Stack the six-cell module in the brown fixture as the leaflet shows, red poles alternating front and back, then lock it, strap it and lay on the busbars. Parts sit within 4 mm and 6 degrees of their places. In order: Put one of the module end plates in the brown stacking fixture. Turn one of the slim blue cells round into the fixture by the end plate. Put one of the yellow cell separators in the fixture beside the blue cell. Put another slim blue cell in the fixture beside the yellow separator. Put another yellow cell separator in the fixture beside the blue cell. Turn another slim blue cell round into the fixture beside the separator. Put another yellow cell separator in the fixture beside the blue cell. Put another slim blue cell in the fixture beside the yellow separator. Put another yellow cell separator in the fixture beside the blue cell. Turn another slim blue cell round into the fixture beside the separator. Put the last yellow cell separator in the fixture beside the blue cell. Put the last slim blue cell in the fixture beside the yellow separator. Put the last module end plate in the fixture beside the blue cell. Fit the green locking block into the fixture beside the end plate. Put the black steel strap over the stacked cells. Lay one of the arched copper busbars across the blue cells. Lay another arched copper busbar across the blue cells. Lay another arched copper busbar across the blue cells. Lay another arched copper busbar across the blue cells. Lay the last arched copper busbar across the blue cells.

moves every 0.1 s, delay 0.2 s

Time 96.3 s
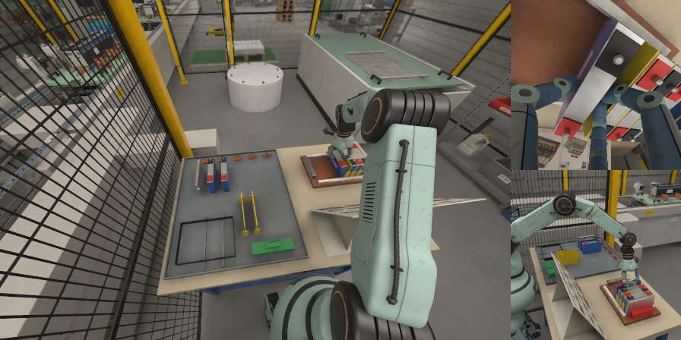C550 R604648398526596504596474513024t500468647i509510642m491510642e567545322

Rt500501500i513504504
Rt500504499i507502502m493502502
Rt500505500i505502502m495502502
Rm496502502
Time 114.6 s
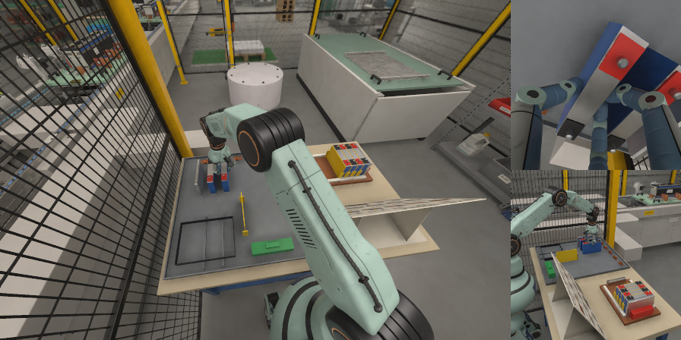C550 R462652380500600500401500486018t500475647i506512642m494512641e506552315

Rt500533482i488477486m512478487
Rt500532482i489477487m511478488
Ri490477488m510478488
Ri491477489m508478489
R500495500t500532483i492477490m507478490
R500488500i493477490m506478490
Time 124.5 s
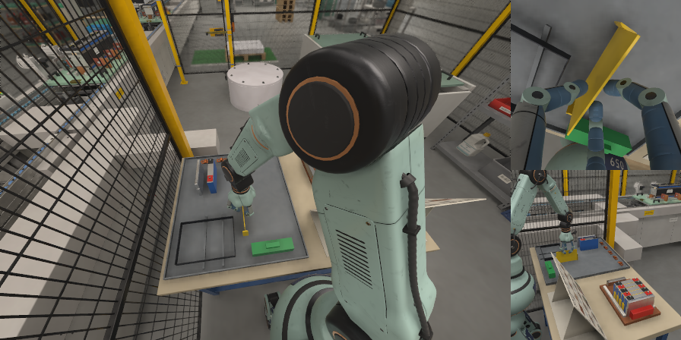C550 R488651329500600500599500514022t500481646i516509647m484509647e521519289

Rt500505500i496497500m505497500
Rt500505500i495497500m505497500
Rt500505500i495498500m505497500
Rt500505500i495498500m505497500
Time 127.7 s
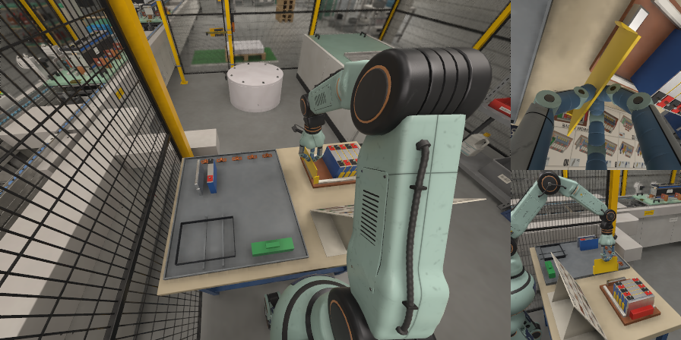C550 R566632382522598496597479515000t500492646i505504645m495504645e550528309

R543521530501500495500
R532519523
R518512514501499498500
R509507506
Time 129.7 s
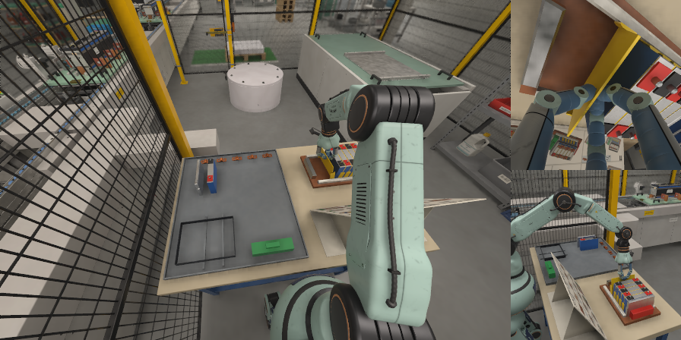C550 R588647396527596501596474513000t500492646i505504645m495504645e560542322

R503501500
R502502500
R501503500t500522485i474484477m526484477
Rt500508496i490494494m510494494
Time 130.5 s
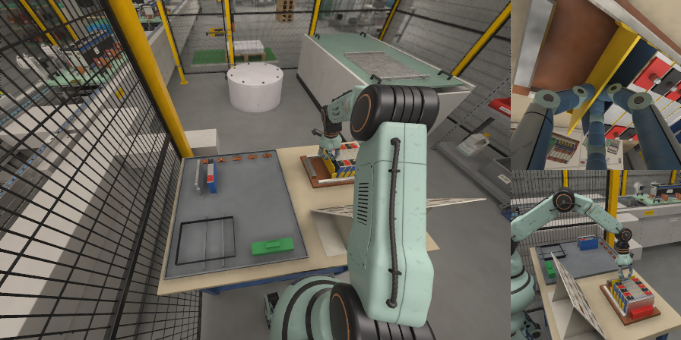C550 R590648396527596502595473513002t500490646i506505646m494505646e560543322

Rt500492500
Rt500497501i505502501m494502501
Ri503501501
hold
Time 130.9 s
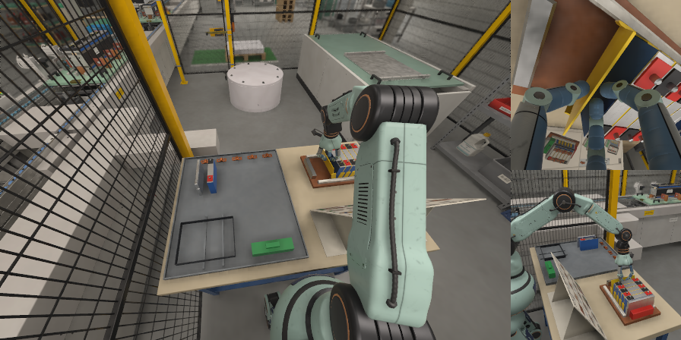C550 R590648396527596502595473513017t500481646i513508646m487508646e560543322

hold
Ri501500500
hold
R500500500500500499500
R499497500501500494500
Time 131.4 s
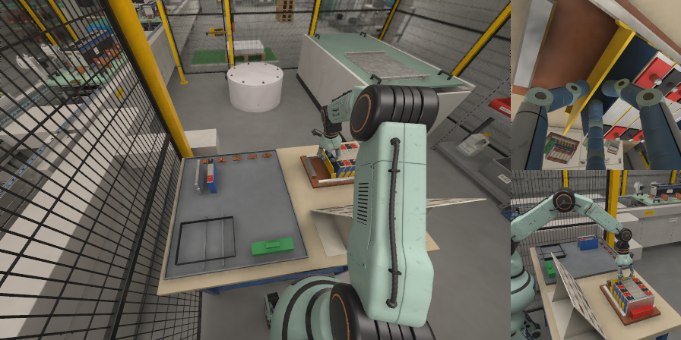C550 R590648396527596502595473513018t500483647i515508647m485508646e560543322

R498494500502500488500
R498492500502500484500
R499492500502500484500
R503493500502500485500
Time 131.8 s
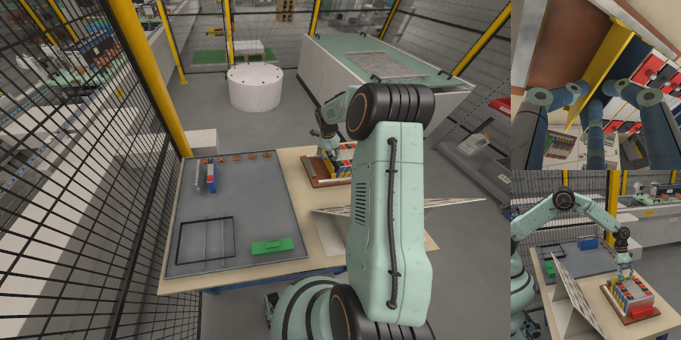C550 R590646396541591504590459512018t500483647i515508647m485508646e556542321

R506495501502500488500
R507498501501500492500
R507499501
R504494501500500502500
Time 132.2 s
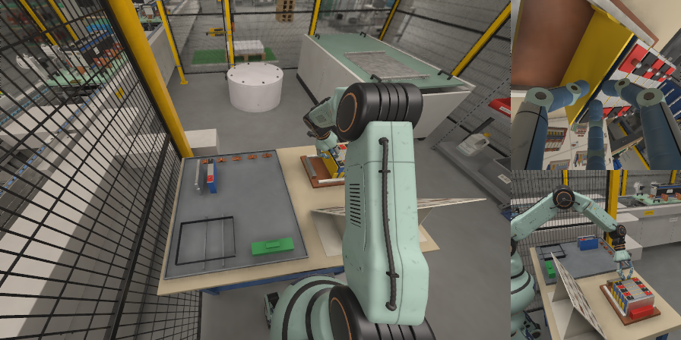C550 R592643396556583506582444511018t500483647i515508647m485508646e553542322

R500488500499500507500
R496484499498500510500
R493483499498500512500t500495499i505503500m495503500
R489488499499500509500t500483499i515509500m485509500
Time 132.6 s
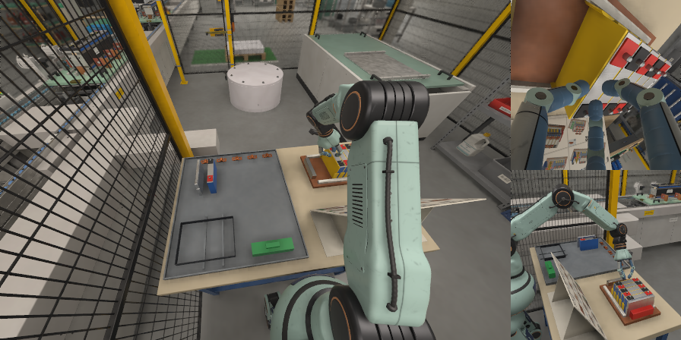C550 R592639396549587504586451512018t500483647i515508647m485508646e555539320

R482494498500500505500t500484500i514508500m486508500
R467497496500500503500
R453496494499500504500
R443496493499500505500
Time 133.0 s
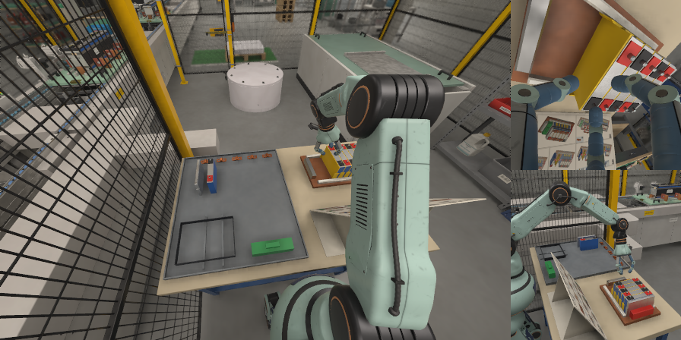C550 R583636395541591504590459512049t500467647i528516647m472516647e553536317

R439498492499500506500
R437500492499500506500
R436500492499500506500
R436501492499500506500
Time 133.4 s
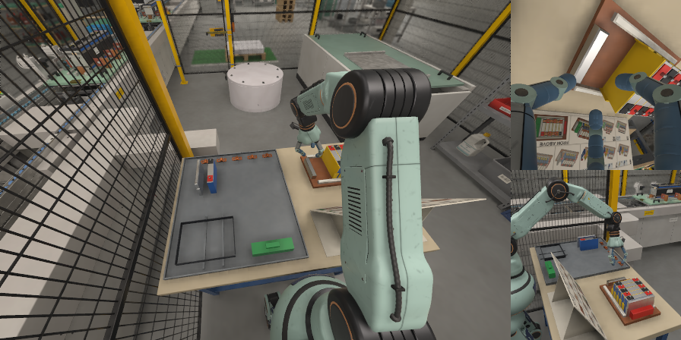C550 R557635392534594503593466513052t500466647i529517647m471517647e543533314

R436501491499500507500
R436502491499500507500
R437502492499500506500
R437502492499500506500
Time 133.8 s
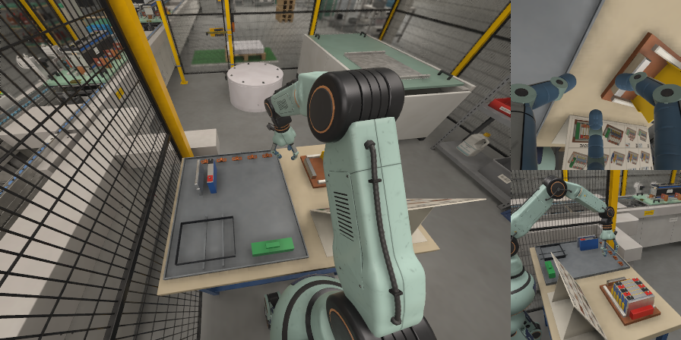C550 R529635388525597502596475513052t500466647i529517647m471517647e533534313

R436501492500500507500
R436501492499500507500
R438501492499500506500
R436501492500500506500
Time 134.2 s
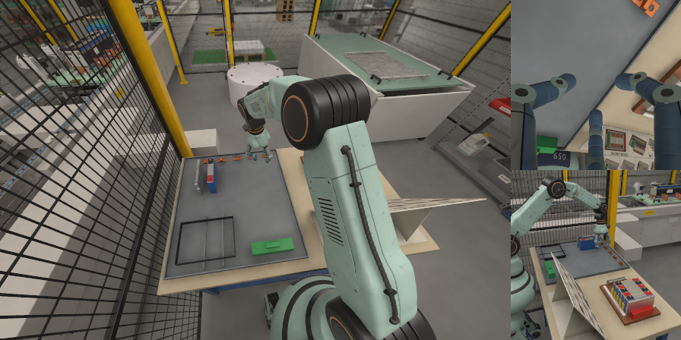C550 R502636385517599501598483514052t500466647i529517647m471517647e522537312

R437502491499500506500
R438505492499500507500
R439507492500500507500
R442510493500500506500
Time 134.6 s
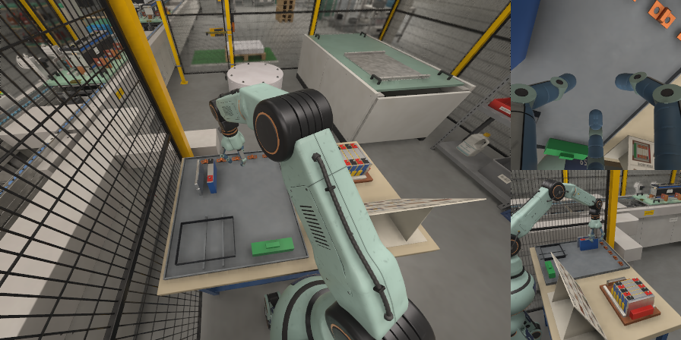C550 R474637381509600500599491514052t500466647i529517647m471517647e511544312

R449512494500500505500
R464510495500500504500
R479506497500500503500
R490503499
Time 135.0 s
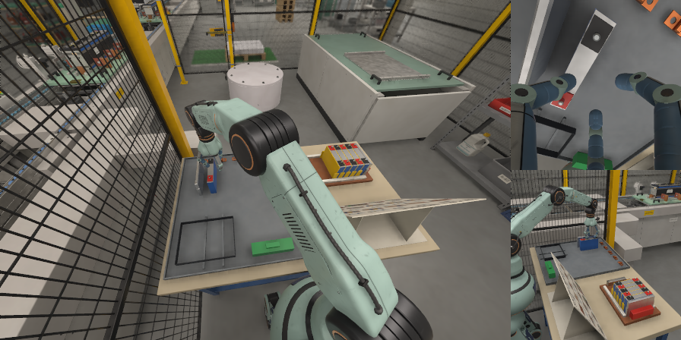C550 R452641378502600500599498514052t500466647i529517647m471517647e501553312

R497501500500500501500
hold
hold
R502510501
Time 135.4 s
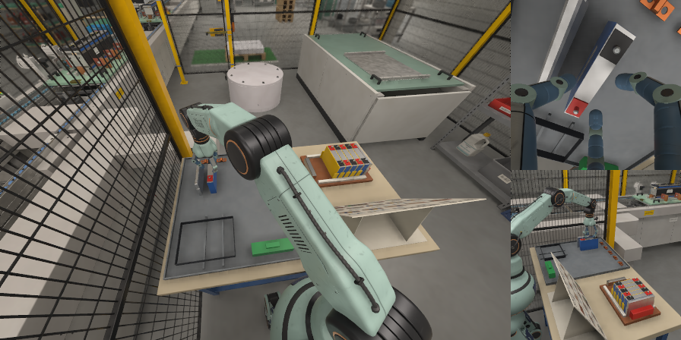C550 R449642378501600500599499514052t500466647i529517647m471517647e500554313

R503520502
R502524501
R501521501
R501513500
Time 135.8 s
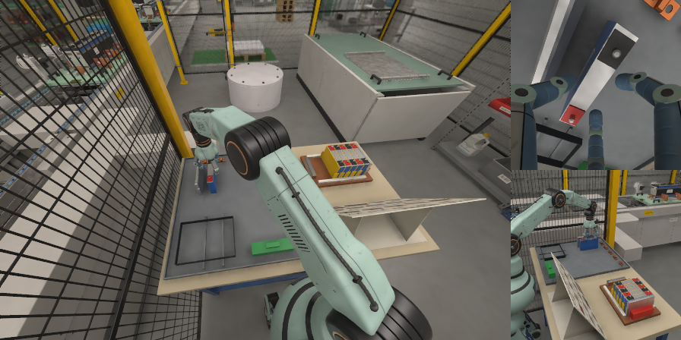C550 R450649379500600500599500514052t500466647i529517647m471517647e500557314

hold
R500500500
Rt500507500i495497500m505497500
Rt500513500i490494500m510494500
Rt500513500i490494500m510494500
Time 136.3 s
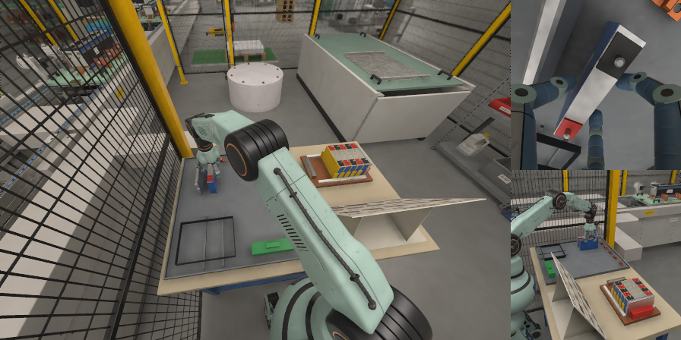C550 R450652379500600500599500514052t500466647i529517647m471517647e499558315

Rt500504500i489494500m511494500
Rt500509496i491494496m509494496
Rt500521489i479486486m521486486
Rt500533481i471481476m529481476
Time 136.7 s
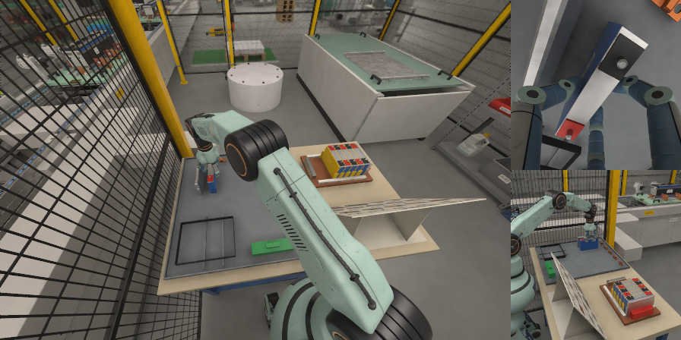C550 R450652379500600500599500514033t500473648i520512648m480512647e499558315

Rt500533480i475480478m525481478
Rt500536479i481479484m519479484
Rt500534481i487478487m513478487
Ri488477487m512477487
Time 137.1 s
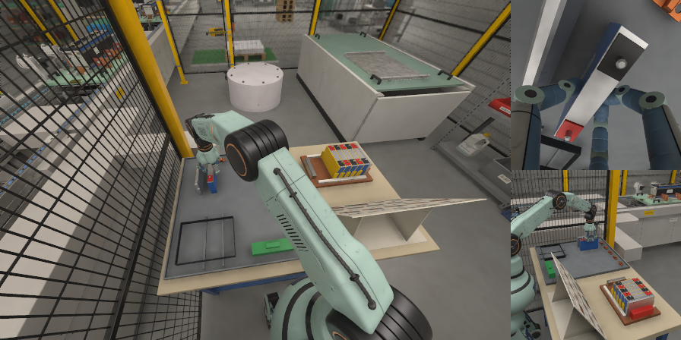C550 R450653379500600500599500514018t500475646i506512640m494512640e499558314

hold
Rt500534480i489476487m511476487
R500498500
Rt500535479i490476487m510476487
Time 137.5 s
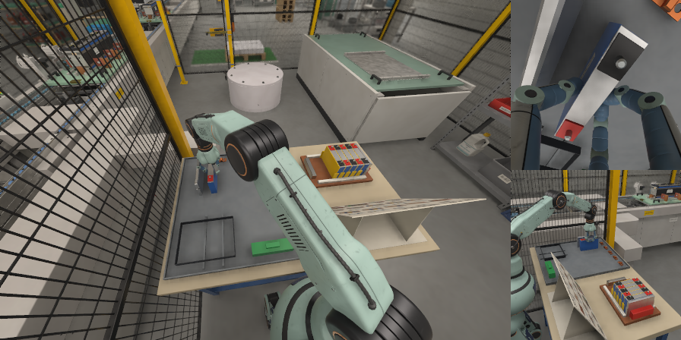C550 R450652379500600500599500514018t500475647i506511641m494511641e499558314

Ri491475487m509476487
Ri492475488m508475488
hold
Ri494475489m506475489
R499494499
R499486499t500536478i495474489m505474489
R504473500500500500500t500535481i480482480m521482480
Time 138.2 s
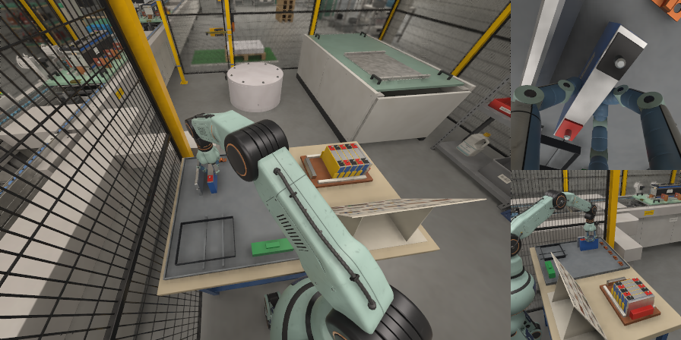C550 R450652378501600500599499514018t500474647i506510641m493510641e499558314

R513460502
R529457504500500499500
R545464506500500497500
R557475507500500496500
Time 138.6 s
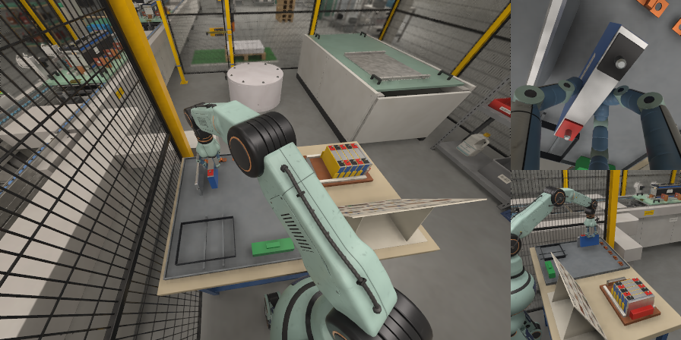C550 R456638380501600500599499514018t500475647i506511641m494511641e504549312

R563487508500500497500i481480481m519480481
R565495508500500497500
R568497508500500496500
R567497508500500495500
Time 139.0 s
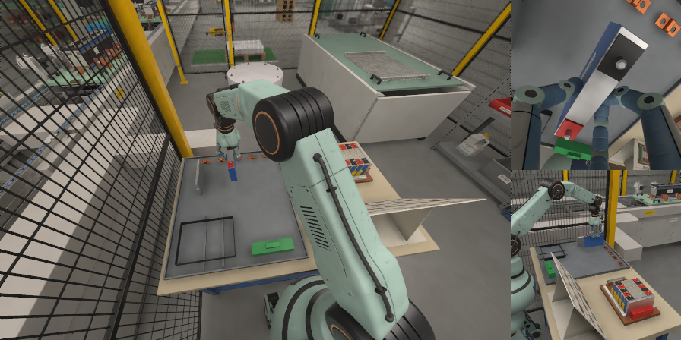C550 R482632383506600501599494514018t500475647i506511641m494511641e517538311

R566498508500500496500
R567498508500500496500
R566497508501500496500
R565497508501500496500
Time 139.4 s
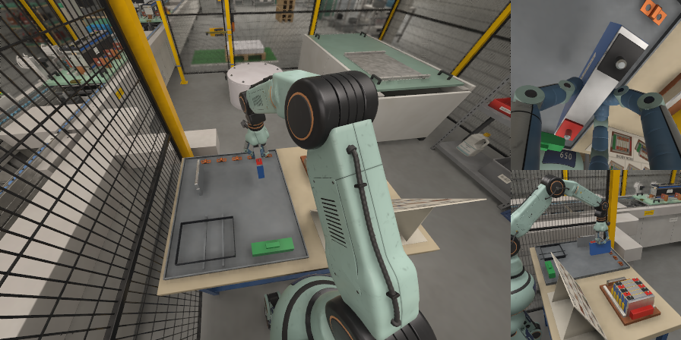C550 R508632386511599501598489514018t500475647i506511641m494511641e526534311

R566497508500500496500
R566498508500500495500
R566498509501500495500
R565500509501500496500
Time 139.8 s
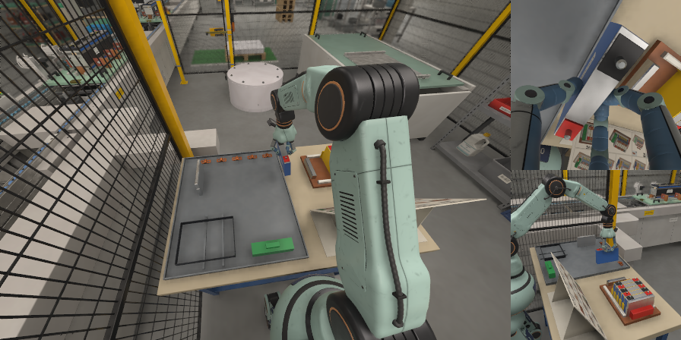C550 R541632390517599501598483514018t500475647i506511641m494511641e540531312

R565503508500500496500
R562509507500500496500
R557515507501500496500
R544515506501500497500
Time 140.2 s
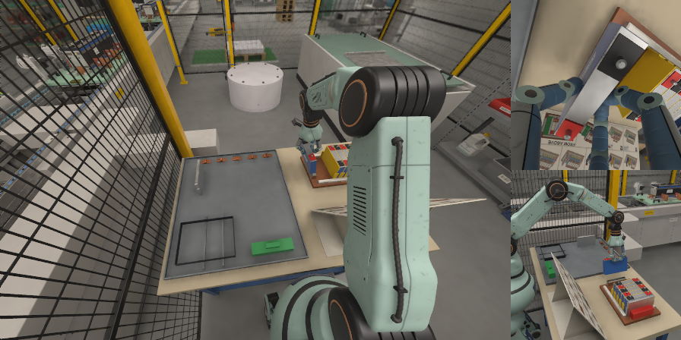C550 R566634393522598501597478514018t500475647i506511641m494511641e549533314

R530511504
R515506502500500498500i482479481m518479481
R505501501
R499498500
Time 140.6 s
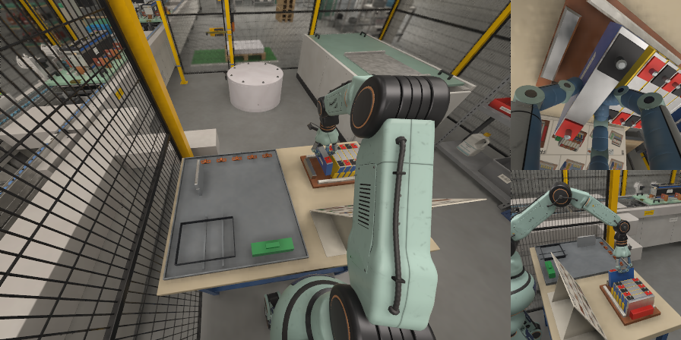C550 R583640395525597502596475514018t500475647i506511641m494511641e557538318

hold
hold
R500503500500500502500
R501509500500500503500
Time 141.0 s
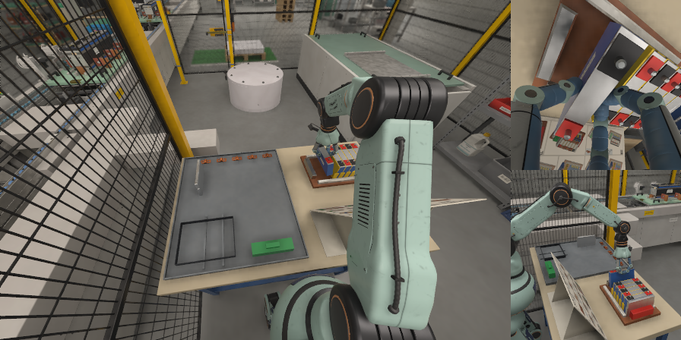C550 R584641395526597502596474514018t500475647i506511641m494511641e557538318

R502512500
R503511500
R505508500
R507504500
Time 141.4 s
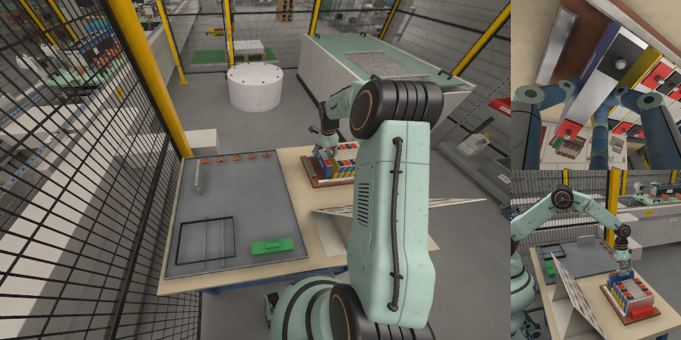C550 R584646395523597502596477514018t500475647i506511641m494511641e559541320

R508501500500500500500
R506499500
R503499500
R501502500t500527487i484486487m516487487
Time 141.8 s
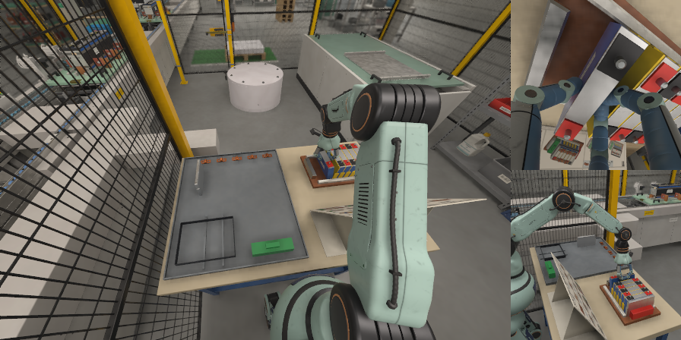C550 R587648395523597501596477514018t500475647i506511641m494511641e560542321

Rt500510496i495494496m505494496
Rt500499500i501500500m499500500
Rt500497500i503501500m497501500
Rt500495500i504502500m496502500
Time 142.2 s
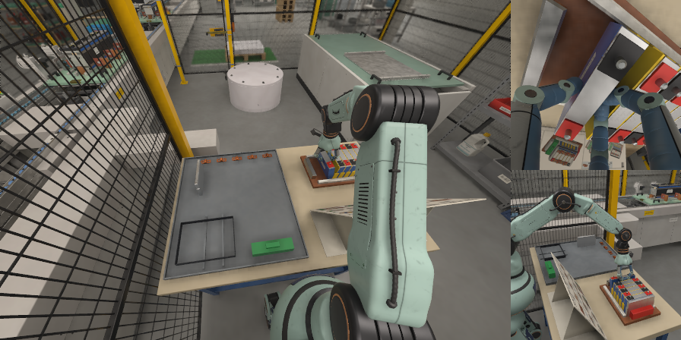C550 R588649396523597502596477514020t500473647i506512641m494512641e560543322

Rt500495499i514504503m488504503
Rt500495499i517503504m484503504
Rt500501499i514502504m486502504
Rt500503500
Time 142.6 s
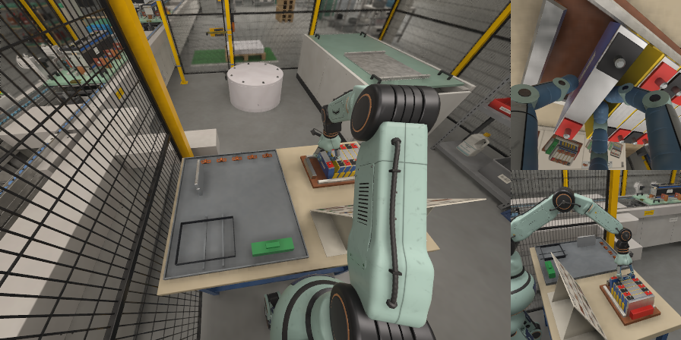C550 R588648396523597501596477514036t500467646i517515644m484515644e560542321

Ri504500502m496500502
Rm498500501
Rm498500501
hold
hold
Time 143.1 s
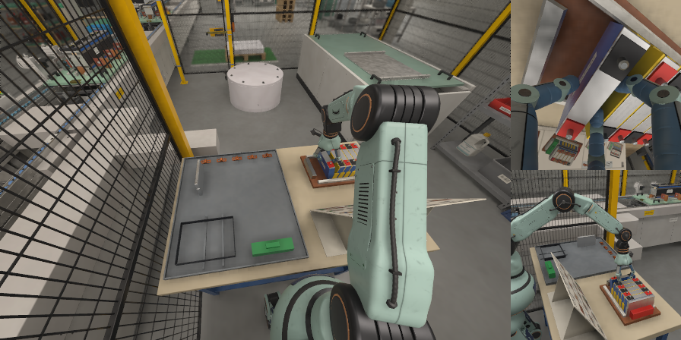C550 R588649396523597501596477514044t500470646i526515647m474515647e560542321

hold
R500501500i501499500
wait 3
R500497500500500498500
R499494500500500496500
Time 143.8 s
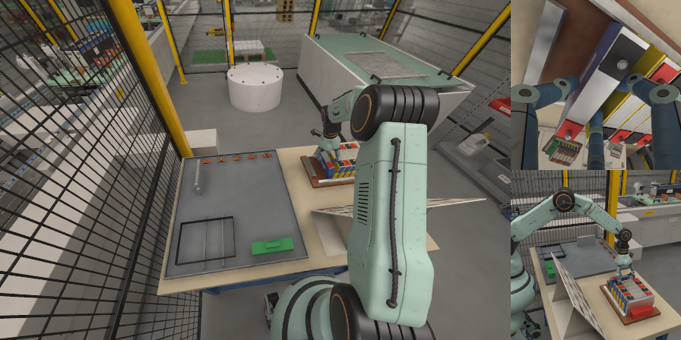C550 R588649396523597501596477514044t500470646i526515647m474515647e560543322

R499493500501500496500
R501493500501500496500i499500500
R503494501
R504494501500500499500
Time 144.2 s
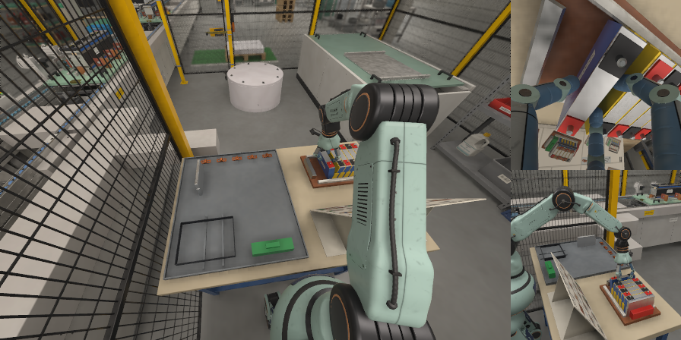C550 R588646395528596502595472513044t500470646i527515647m474515647e559541321

R503492501
R501489500
R499487500500500501500
R496485499499500502500t500504500i497498500m503498500
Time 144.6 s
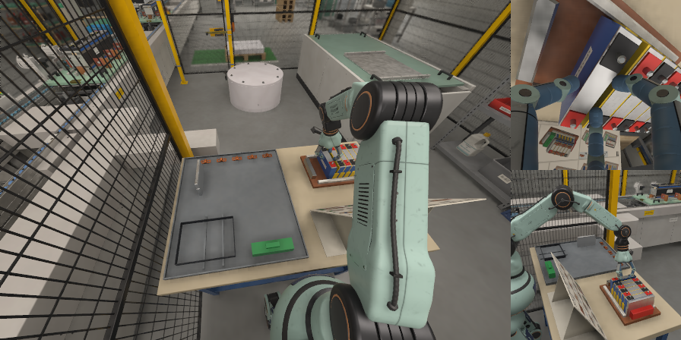C550 R589644396530596502595470513044t500470646i526515647m474515647e559540320

R490488499t500506498i492495497m508495497
R480492498500500501500t500503500i497498500m503498500
R463493495500500502500t500507498i491494497m509494497
R447492493500500503500t500498501i501501501m498501501
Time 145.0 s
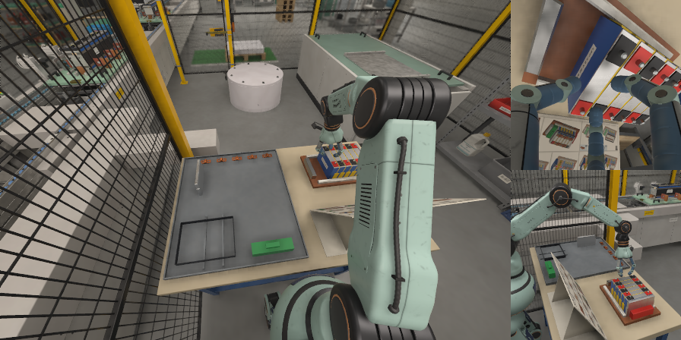C550 R586638395528596502595472514034t500474646i522512646m478513646e557537318

R438493492500500503500t500499501i502501501m498501501
R433496491499500504500
R432498491499500504500
R431500491499500504500
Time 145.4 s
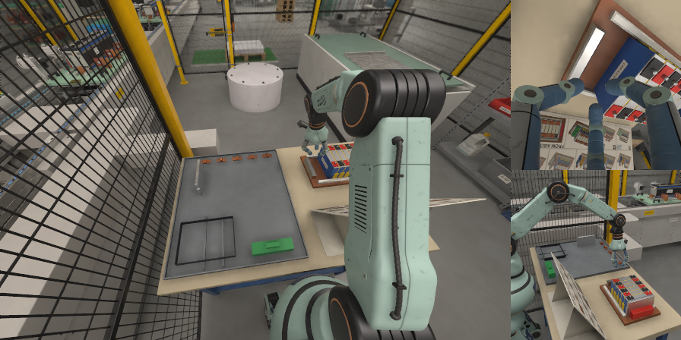C550 R563635393524597502596476514033t500474646i521512646m479512646e547533314

R433500491499500504500
R432501491499500505500
R431501491500500505500
R432501491500500504500
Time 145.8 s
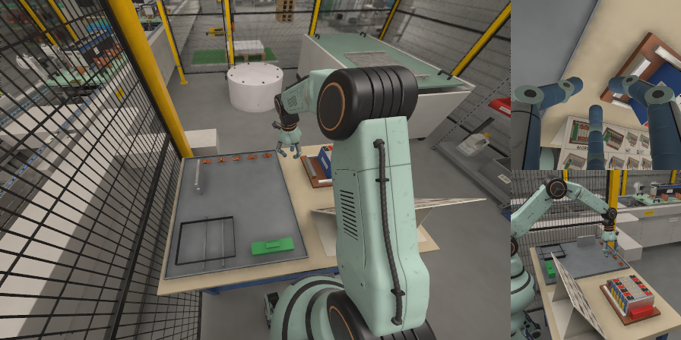C550 R537635389520598501597480514035t500474647i522513647m478513647e538533313

R431501491499500504500
R431501491499500504500
R433501492500500504500
R433501492500500505500
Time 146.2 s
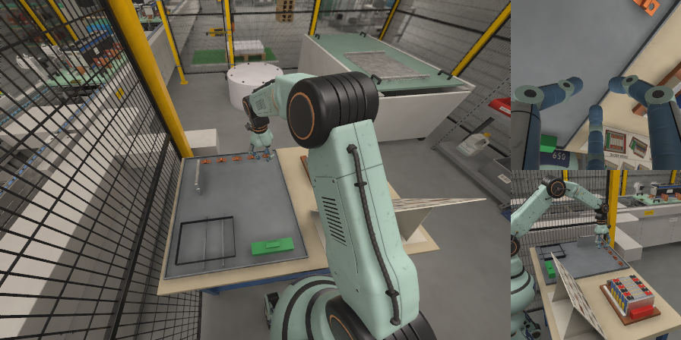C550 R506635385514599501598486514035t500474647i522513647m478513647e525535312

R432501491500500505500
R432502491500500504500
R432504491499500504500
R432506491499500504500
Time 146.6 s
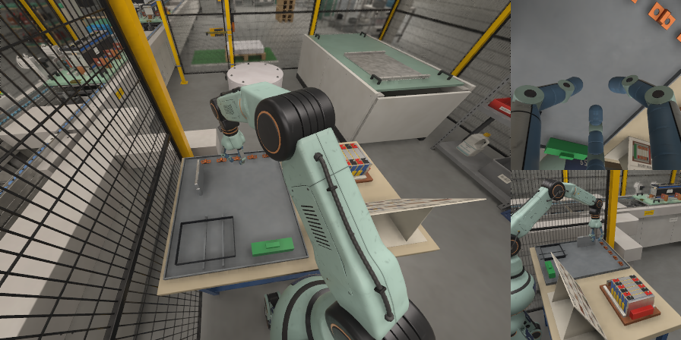C550 R473635381508600501599492514035t500474647i522513647m478513647e509544312

R436509492500500504500
R445512493500500504500
R460511495500500503500
R474508497500500502500
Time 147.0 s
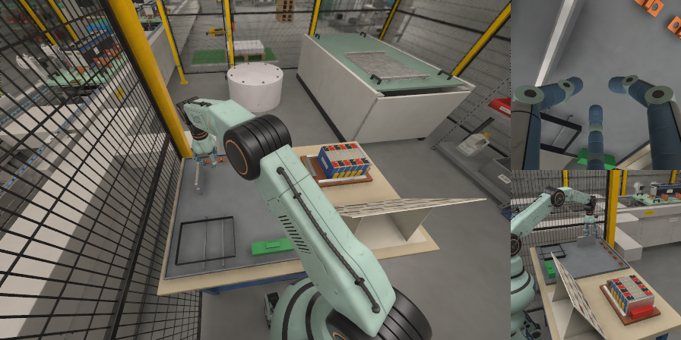C550 R445639378504600500599496514035t500474647i522513647m478513647e495560312

R488504499
hold
R500500500
hold
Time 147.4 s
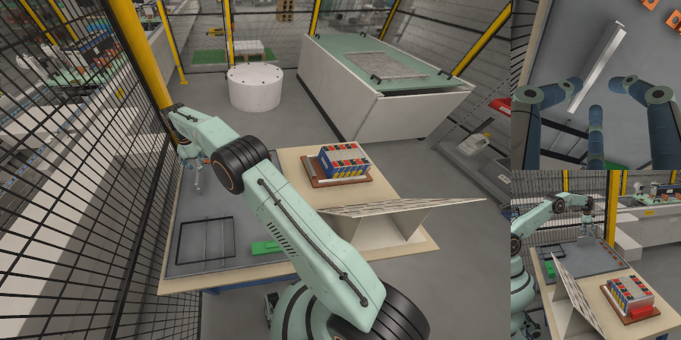C550 R435641376501600500599499514035t500474647i522513647m478513647e491567312

R500501500
R500509501
R500518501501500501500
R500523501
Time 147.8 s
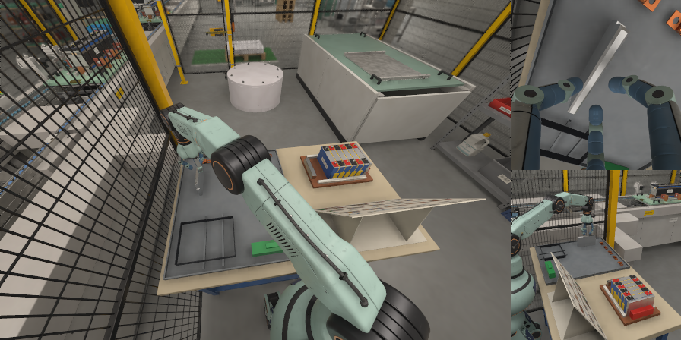C550 R435642376501600500599499514035t500474647i522513647m478513647e491567312

R500521500
R500513500
hold
R500500500500500500500
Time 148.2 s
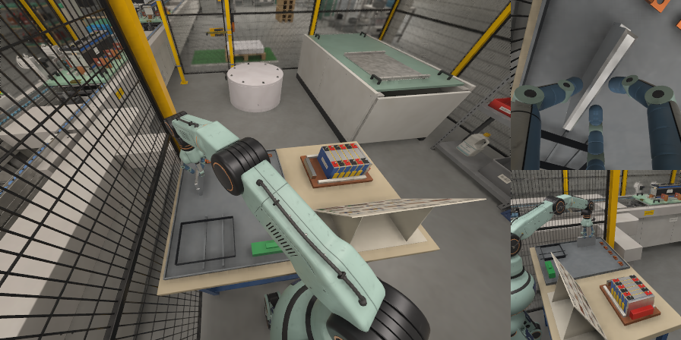C550 R435650377500600500599500514035t500474647i522513647m478513647e491569313

R500500500t500506500i495497500m505497500
Rt500512500i490494500m511494500
Rt500512500i489494500
Rt500504499i497498499m503498499
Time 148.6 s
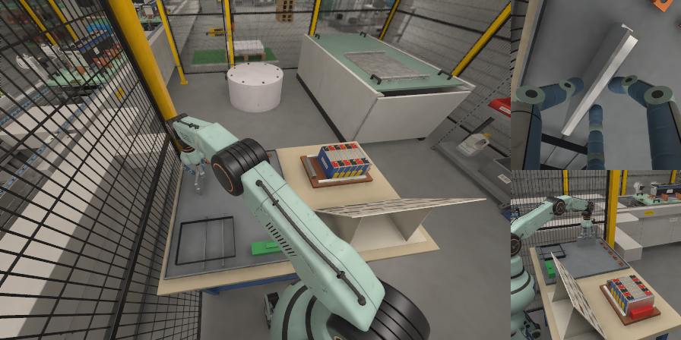C550 R435651377500600500599499514031t500477647i520512647m479512647e491570313

Rt500507495i490494493m509494493
Rt500519488i478486483m522486483
Rt500528481i469480473m531481473
Rt500529481i476482479m524482479
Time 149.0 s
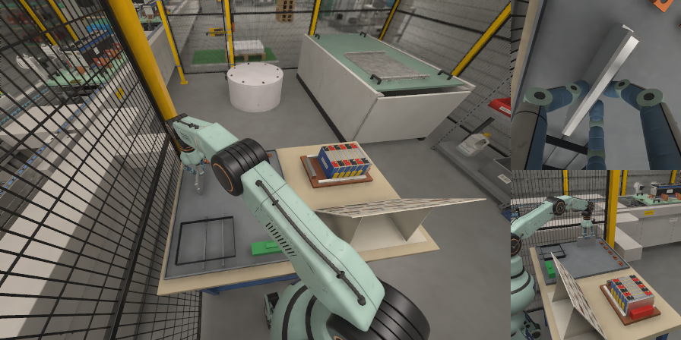C550 R435651377501600500599499514012t500483646i509508643m491508643e491570313

Rt500531480i479481481m520481482
Ri481481482m523482478
Ri481480482
hold
hold
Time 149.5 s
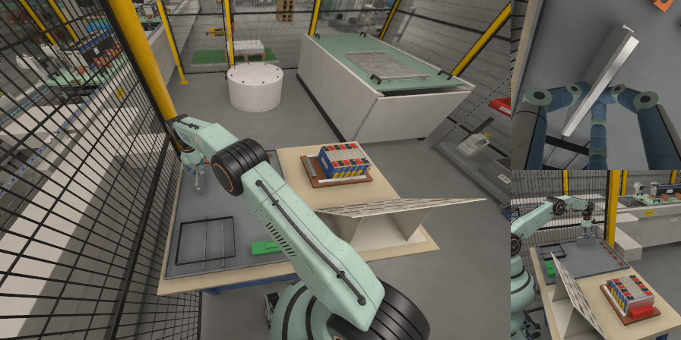C550 R435651377501600500599499514007t500484645i506507642m495507642e491570313

Ri482479482m523481477
hold
R500498500i483478483m523480477
Rt499529481
Ri476482477m522480477
